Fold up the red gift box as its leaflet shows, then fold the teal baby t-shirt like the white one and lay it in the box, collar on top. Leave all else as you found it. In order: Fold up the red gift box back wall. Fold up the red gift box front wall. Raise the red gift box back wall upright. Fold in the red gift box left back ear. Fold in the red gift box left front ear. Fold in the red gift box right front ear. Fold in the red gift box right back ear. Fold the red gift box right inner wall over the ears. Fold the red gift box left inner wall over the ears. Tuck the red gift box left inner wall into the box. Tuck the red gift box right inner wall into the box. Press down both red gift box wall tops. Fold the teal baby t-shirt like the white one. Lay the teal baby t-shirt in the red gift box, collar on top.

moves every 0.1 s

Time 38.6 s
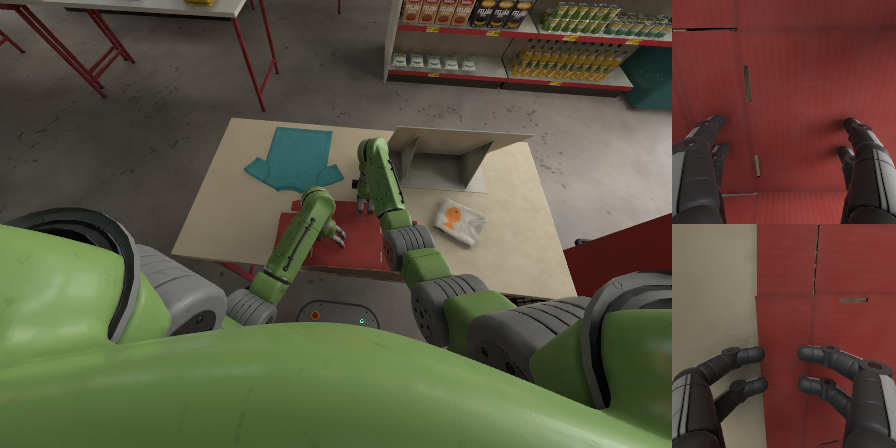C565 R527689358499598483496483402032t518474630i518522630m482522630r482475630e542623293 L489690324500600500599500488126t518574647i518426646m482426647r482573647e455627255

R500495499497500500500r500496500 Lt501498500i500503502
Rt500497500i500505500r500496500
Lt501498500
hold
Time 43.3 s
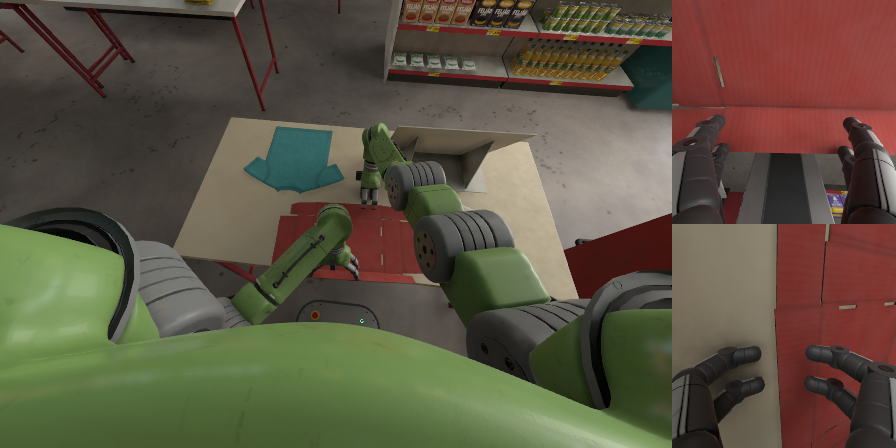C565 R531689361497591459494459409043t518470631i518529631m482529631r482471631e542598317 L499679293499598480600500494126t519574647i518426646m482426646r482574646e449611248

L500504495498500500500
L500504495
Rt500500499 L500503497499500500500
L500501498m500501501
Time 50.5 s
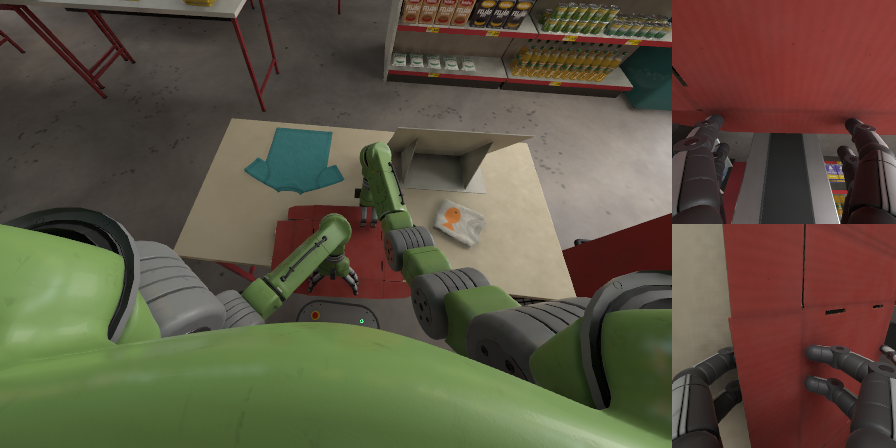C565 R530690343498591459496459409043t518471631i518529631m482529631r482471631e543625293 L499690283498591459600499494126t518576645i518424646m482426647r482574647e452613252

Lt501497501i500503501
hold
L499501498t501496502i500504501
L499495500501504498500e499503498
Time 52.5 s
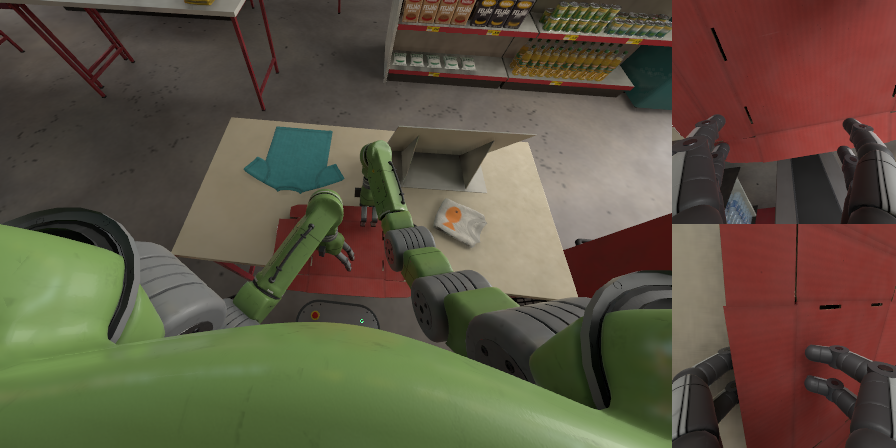C565 R529689343498591459496459409042t518471631i518529631m482529631r482471631e543625293 L494672304500599488596497473126t518574646i518426646m482426647r482574647e450617248

L496507517505492501500
L496509516505492501500
L497510515504492501500
L496512514504492500500
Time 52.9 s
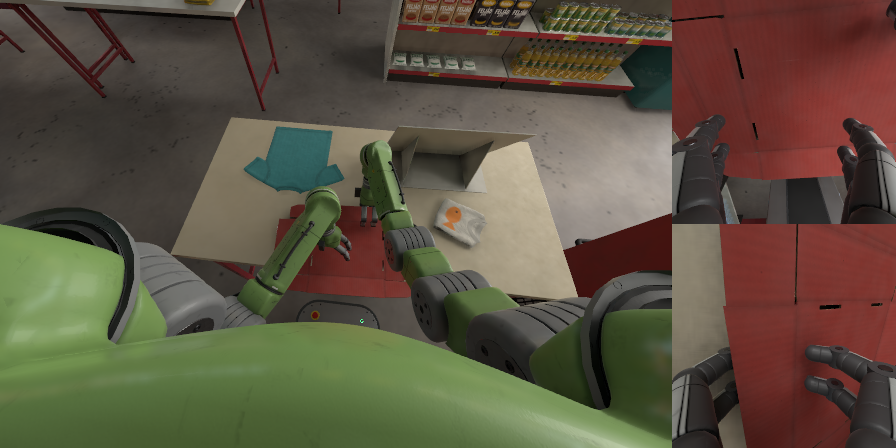C565 R529689343498591459496459409042t518471631i518529631m482529631r482471631e543625293 L493676311500600493599499484126t518574646i518426646m482426647r482574647e451619250

L497513512505492500500
L497516509504494500500
L498517507503495500500
L498519506503496500500
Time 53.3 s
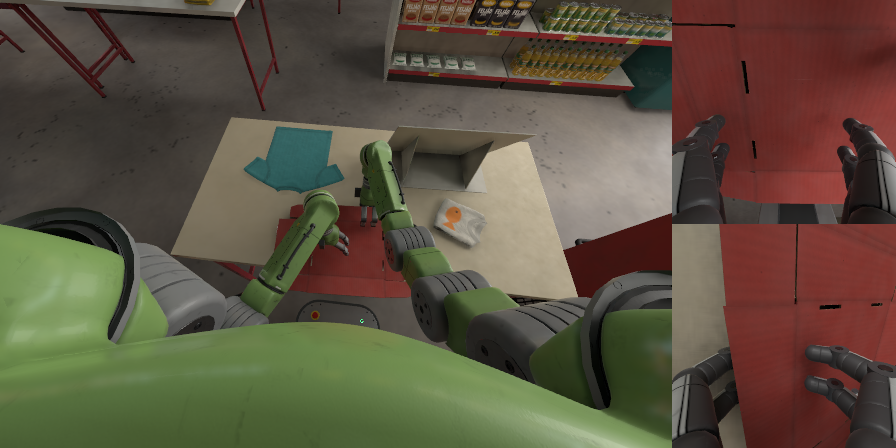C565 R529689343498591459496459409042t518471631i518529631m482529631r482471631e543625293 L492683315500600498600500493126t518574646i518426646m482426647r482574647e452622250

L498517504503497500500
L499511502
L500504500501499500500
hold
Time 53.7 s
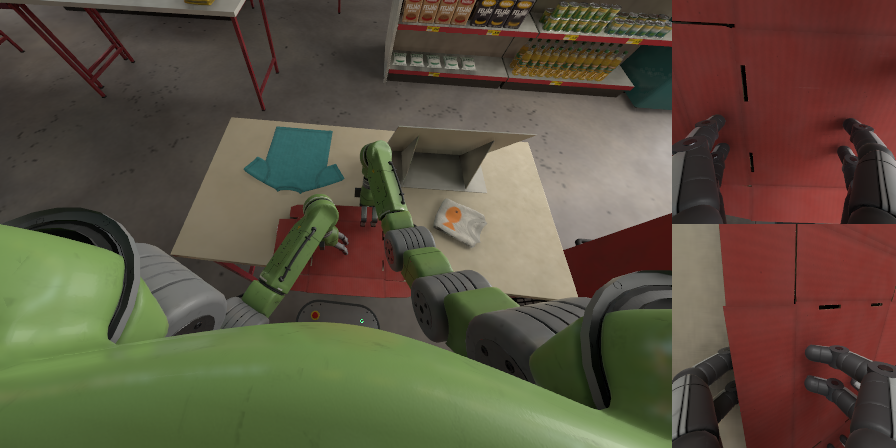C565 R529689343498591459496459409042t518471631i518529631m482529631r482470631e543625293 L491687316500600500600500495126t518574646i518426646m482426647r482574647e452624250

hold
Lt501500501
Rr500501500 L500503499
L500505499
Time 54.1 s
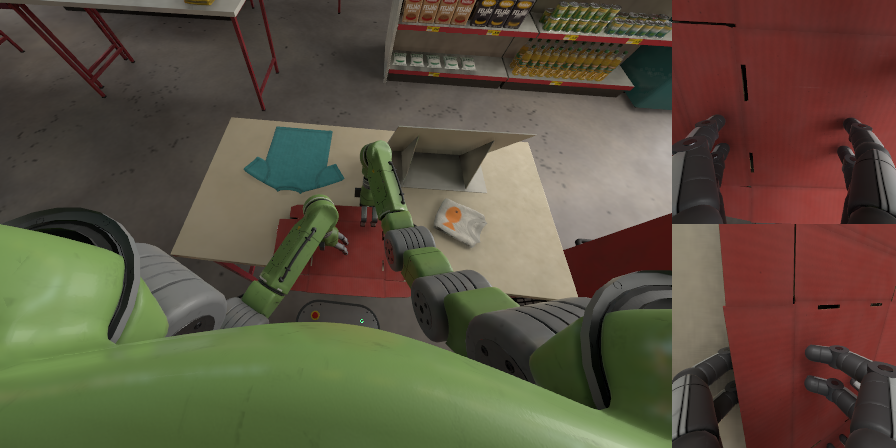C565 R530689343498591459496459409042t518470631i518529631m482529631r482470631e543625293 L491688316500600500600500495126t518574647i518426646m482426647r482574647e452624250

L500506499i500500501
Rt500501499 L500506499
Rr500502499 L500507499
Rr500503499 L500507498
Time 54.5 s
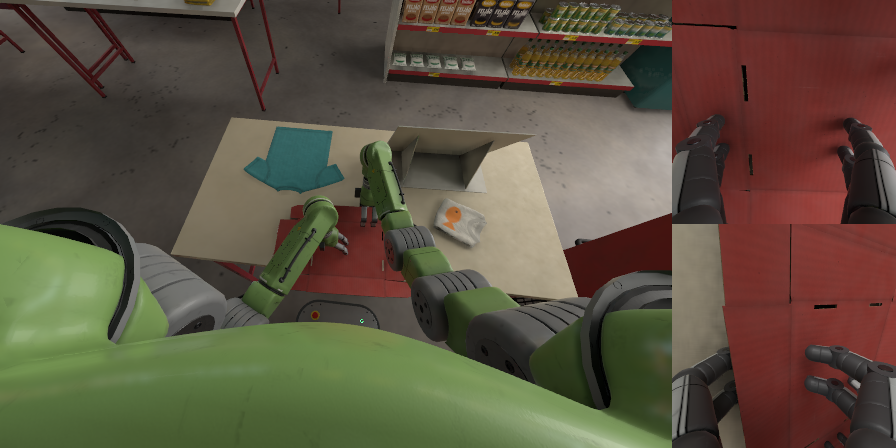C565 R530689343498591459496459409043t518469631i518529631m482529631r482469632e543625293 L491689317501600501600499495126t518574647i518425647m482426647r482574647e452625250

L500507498
Rt500503498r500504498 L500508498
Li500501500r500501500
Rr500505497 L499508498t501500500
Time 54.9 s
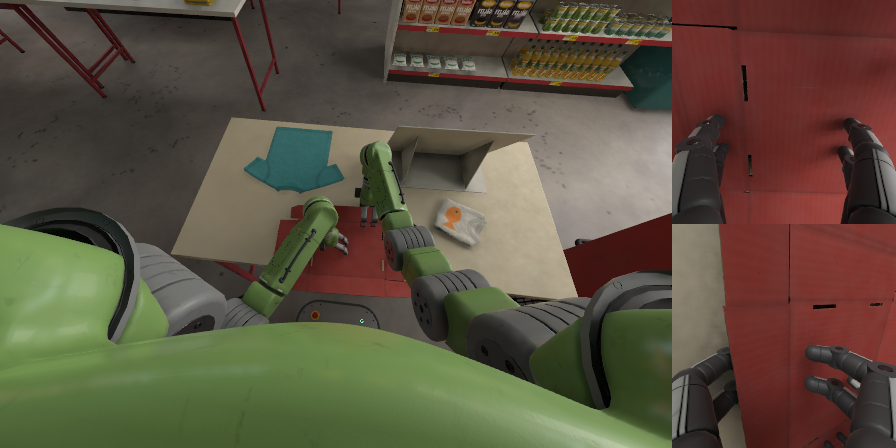C565 R530689343498591459496459409043t518470631i518529631m482529631r482469632e543625293 L492689317501600501600499495126t518574647i518425647m482425647r482574647e452625250

Lm500501500
Rt500503498r500505497 Lt501499499
Rt500504498
Rr500505497
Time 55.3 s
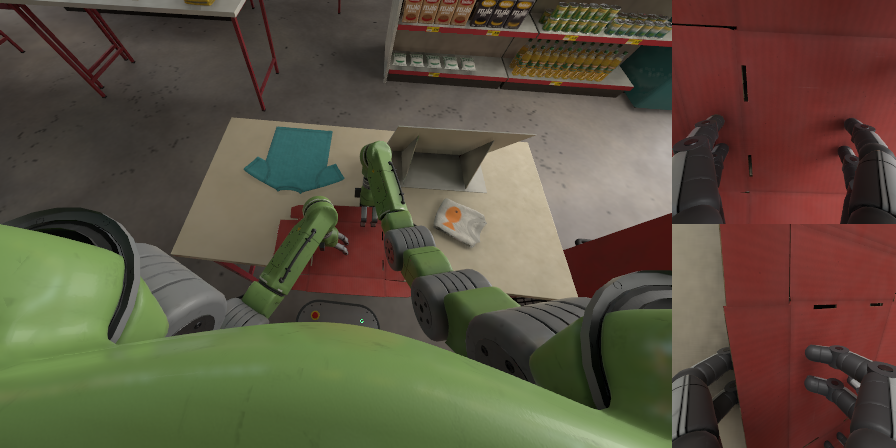C565 R530690343498591459496459409042t518470631i518529631m482529631r482470631e543625294 L491689317501600501600499495126t518575646i518425646m482425646r482574647e452625250

Rr500505497 Li500502500
R500497499502501500500r500505498 L499508498t501499501
R500495498503502500500r500505498 Lt501498501i500502501
R500493497504501500500
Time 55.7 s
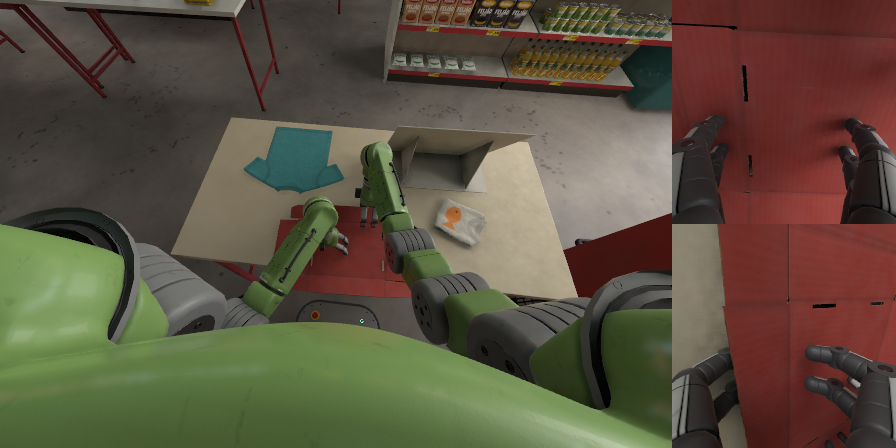C565 R530689343498592461494461408042t518471631i518529631m482529631r482470631e544626292 L491689317501600501600499495126t518575646i518425646m482426646r482575646e452625250

R500492497504500500500r500506498 Lt501498502i500503502
R500491496505500500500 Lr500499501
R499491496505500500500 Lt501497502m500502501
R499491495505500499500 Lr500499500
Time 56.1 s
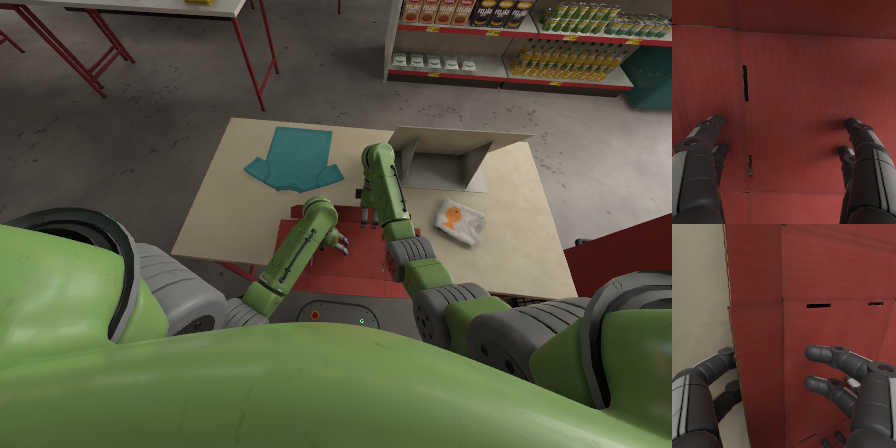C565 R530687342498594466494466406042t518471631i518529631m482529631r482470631e544628288 L491689317501600501600499495126t518575647i518425646m482426646r482574647e452625250

R499491494505500499500r500506497
R499492492506500500500e501503483
R499493492506500500500e502503482 Lt502497501
R499493491506500500500e502502482 Li500503501e501501502
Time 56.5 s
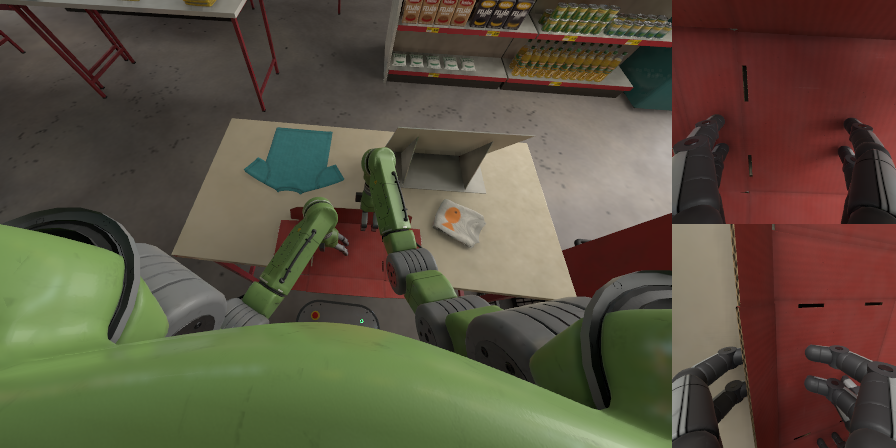C565 R529686339498596473494473404042t518471631i518529631m482529631r482470631e544630281 L491690317501600501600499494126t518575646i518425646m482426646r482574646e451625250

R499494490505500500500
R499495490505500500500r500507497 Lt502496501
R498496489505500499500
R498497489505500499500 Lr500498501
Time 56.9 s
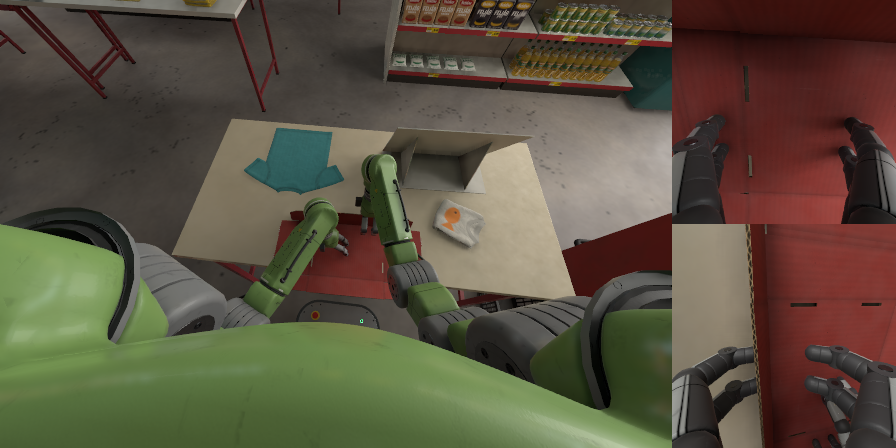C565 R529685336499598479494479402041t518472630i518529631m482529631r482471631e545633275 L491691316500600500600500494126t519574646i518426646m482425646r482575646e451626250

R498498489504500500500t500503499 L498507499
R499499488r500506497 L499508498t500497501
R499500488502500500500
R499502488502500500500 Li500503502m500503502
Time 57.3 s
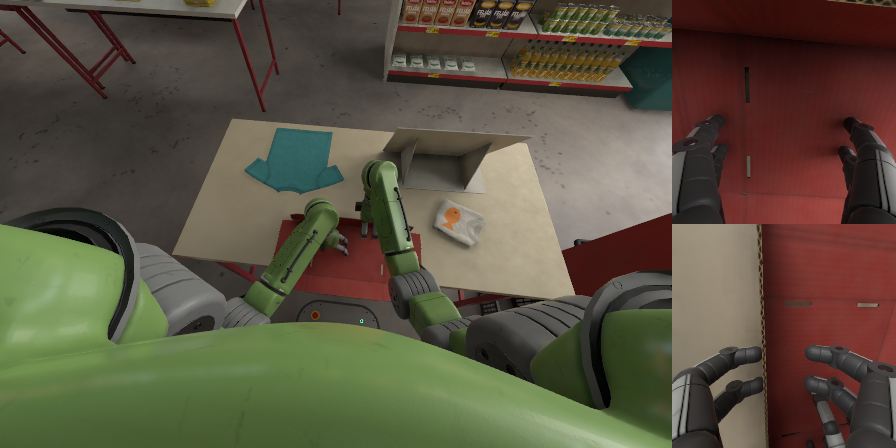C565 R529684332499599484493483402041t518472630i518529631m482529631r482471630e546635269 L492691317500600501600500495126t519574646i518426646m482425646r482574646e452626251

R499503488502499500500 Lt500497502m500504502r500498501
R499504488502499500500t500501500 L498508498
R499505489502500500500 L498509498
R499504491r500506498 Lt500497501m500505501
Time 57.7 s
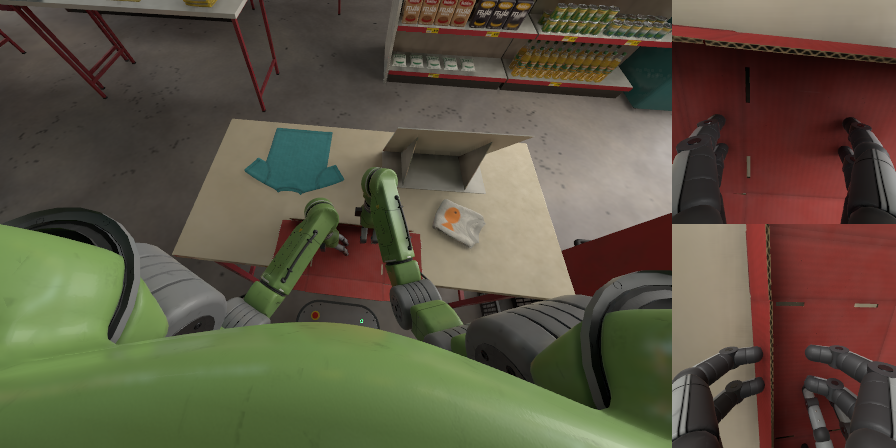C565 R529685329499599487494487401041t518472630i518529631m482529631r482471630e547637264 L492691317500600501600500495126t519574647i518426647m482425646r482574646e452626251

Rt500500501 Lm500505502
hold
Rr500506499 Li500504501m500505502r500497502
hold
R500504496 Lm500506502
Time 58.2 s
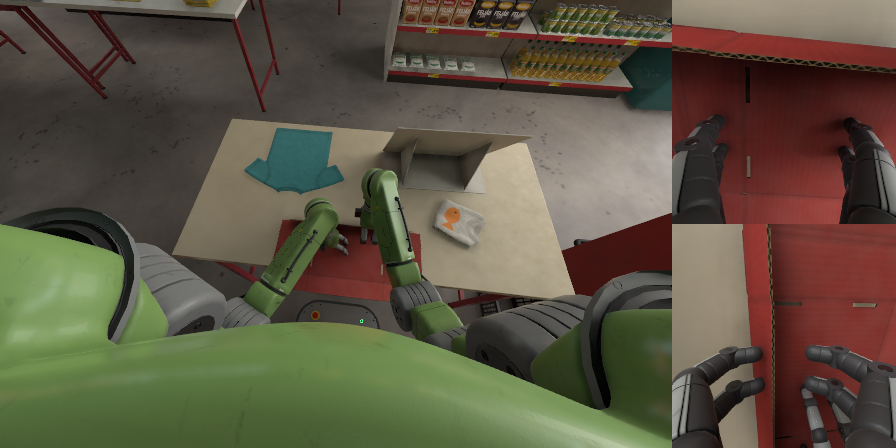C565 R529685329499599487494487401041t518472631i518529631m482529631r482471630e547637263 L492691317500600501600500495126t519574647i518426647m482425646r482575647e452626251

R500505495500500499500t500499500r500505499 Lt500497501i500504501r500497501
R500505494
R500505494500499500500r500505500
R500505494500499500500 Lr500496501
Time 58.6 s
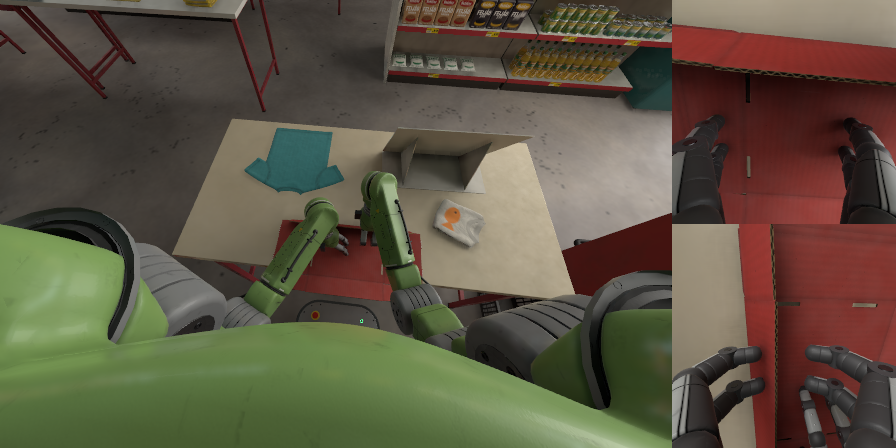C565 R529686328499599488494488401042t518471631i518529631m482529631r482472630e547638262 L492691317500600501600500495126t518574647i518426646m482425646r482575647e452626251

R500506494r500504500 Lt500497501m500506502
R500506494500500499500r500504500
R500506494501500500500 Lm500507503
R500506494r500504501
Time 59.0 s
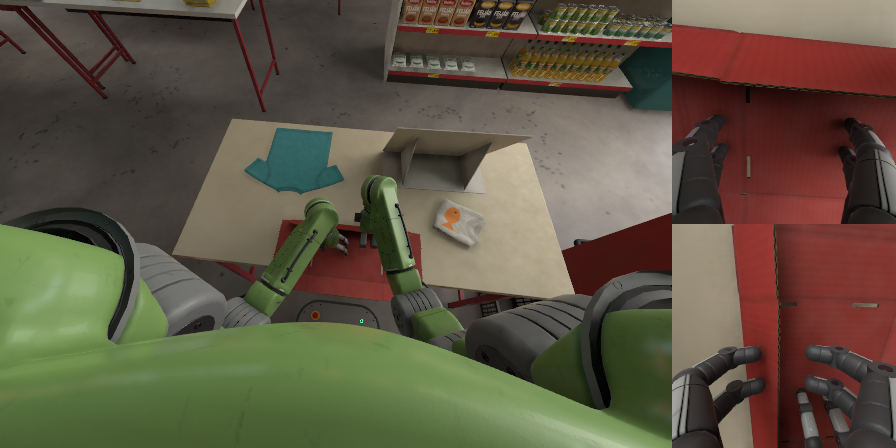C565 R528687326499600490494490401042t518471631i518529631m482529631r482472630e548639260 L492691317500600501600500495126t518574647i518426646m482425646r482575646e452626251

R500506494 Li500504502
R500506495r500503501 L498510498
R501507495 Lm500508503r500496502
R501508494
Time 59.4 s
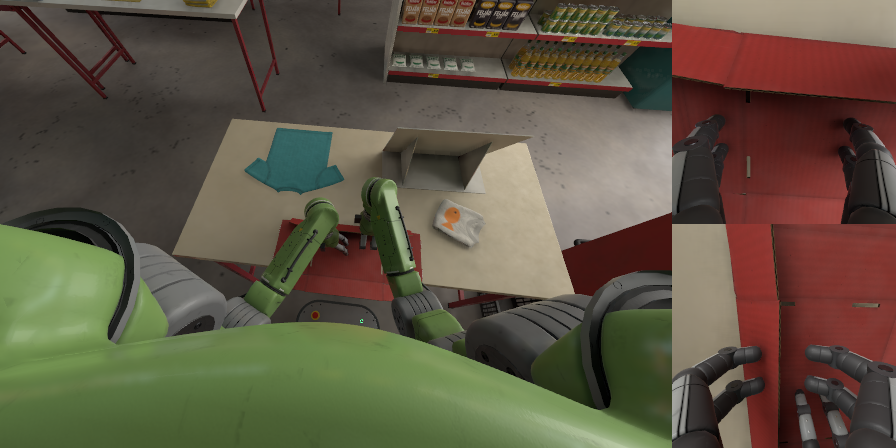C565 R528688326498600491494491401042t518471631i518529631m482529631r482471630e548639258 L492691317500600501600500495126t518574646i518426647m482425646r482575646e452626251

R500508494
R500500501500500500500 Lr500495502
R500500501499500500500
Rr500503501 Lm500508503
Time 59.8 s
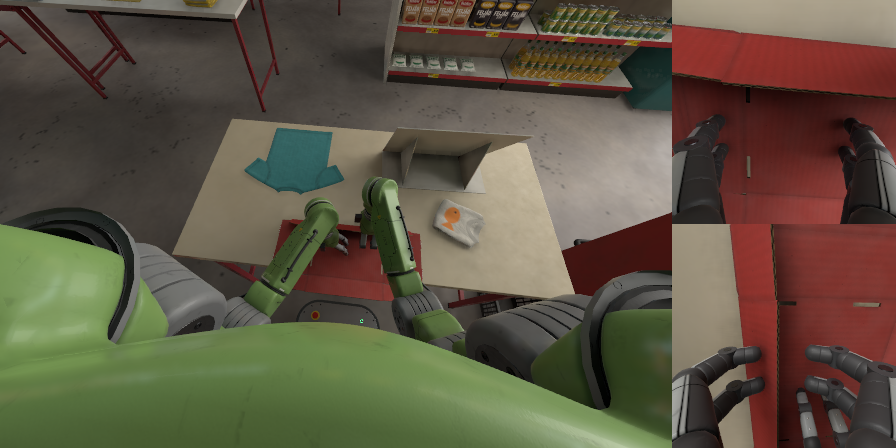C565 R528687326498600492493492401042t518471631i518529631m482529631r482471631e548639258 L491691317500600501600500495126t518574646i518426647m482425646r482575646e452626251

R500503498r500503501
Lm500509503
Lr500494502
hold
R500503496497500498500
R500504494495502497500r500502500
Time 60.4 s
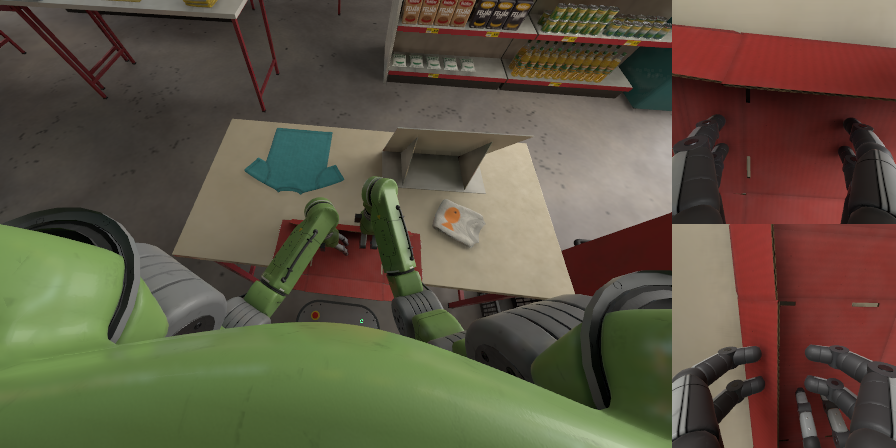C565 R528687326499600491493491401042t518471631i518529631m482529631r482471631e548639259 L492691317500600501600500495126t518574646i518426647m482425646r482575646e452626251

R499505493496503498500
R500506493 Lm500509503
R500507493
R500508493499500499500r500505499
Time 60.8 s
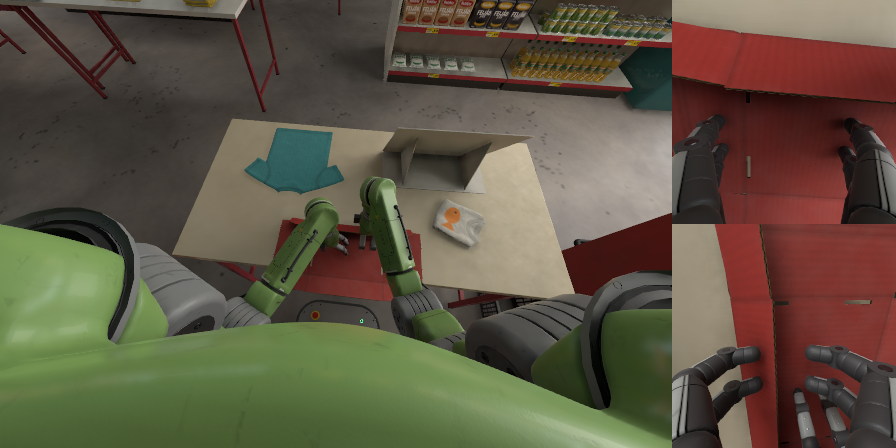C565 R528687325500599489490489401043t518470631i518529631m482529631r482469631e548639259 L492691317500600501600500495126t518574646i518426647m482426646r482575646e452626251

R500509492r500506499 Lr500493502
R500509492t500502500
Rr500507500 Lr500493503
Rt500503501r500508500 Lt500496502i500503502m500510504
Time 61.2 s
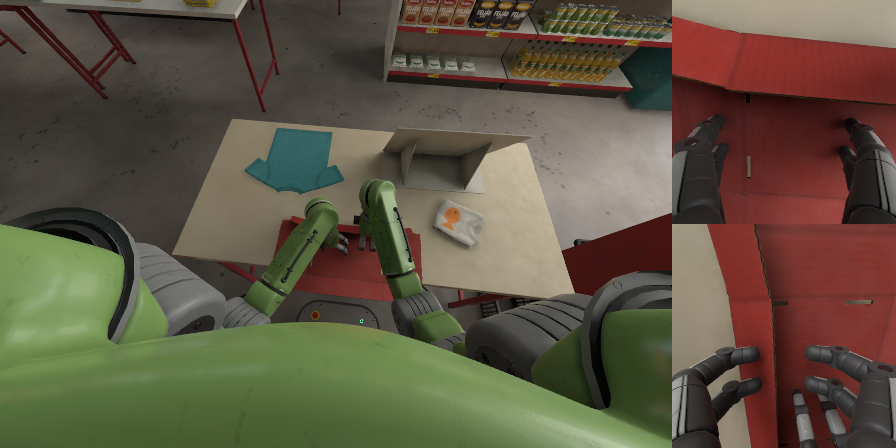C565 R528687324500600490490490401044t518469630i518529631m482529631r482468630e548639258 L492691317500600501600500495126t518574646i518426647m482426646r482574646e452626251

Rt500504501r500509500
hold
Rr500510499 Lt501496501i500503501m500510503
Rt500504500 L498509498
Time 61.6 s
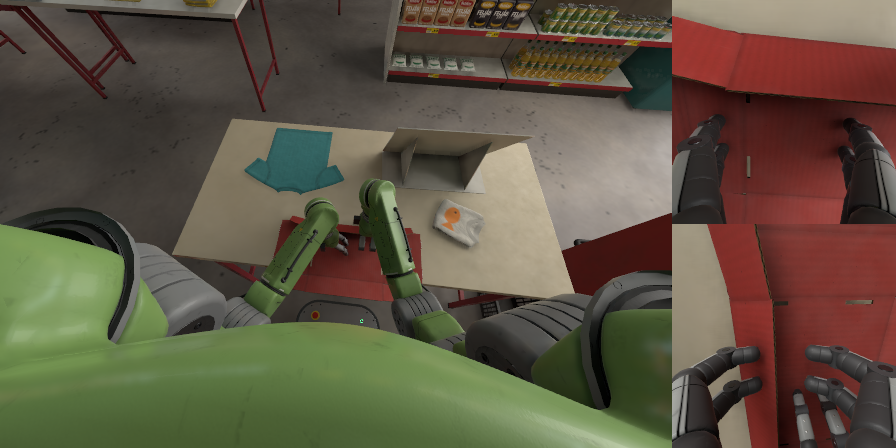C565 R528687324500600491490491401043t518470631i518529631m482529631r482468631e548639257 L492691317500600501600500495126t518574647i518426647m482426647r482574647e452626251

Rt500505500r500510499
Rr500510499
R501506495r500510499
R501502499496499500500
